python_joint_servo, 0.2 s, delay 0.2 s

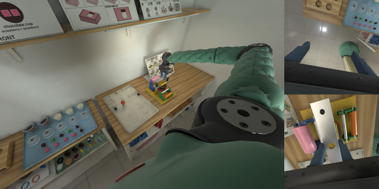R joints 80 85 -99 97 -94 70 -76, 627 -705 219, 0 0 -100, -100 0 0, 36. L joints -7 109 13 104 109 -89 18, 625 634 594, 0 0 -100, 0 -100 0, 110. Torso joints 851. Base. Head -38 47. Camera 123 -49 830, 54 -42 -73, -61 -79 0
right.servo_j([1.390, 1.477, -1.734, 1.700, -1.635, 1.228, -1.331])
right.gripper.move(0.036)
left.servo_j([-0.130, 1.898, 0.218, 1.822, 1.904, -1.562, 0.307])
left.gripper.move(0.110)
torso.move(0.851)
base.move(0.000, 0.000, 0.000)
head.move(-0.656, 0.819)

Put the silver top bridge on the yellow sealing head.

right.servo_j([1.371, 1.469, -1.739, 1.691, -1.638, 1.205, -1.331])
right.gripper.move(0.000)
head.move(-0.654, 0.818)
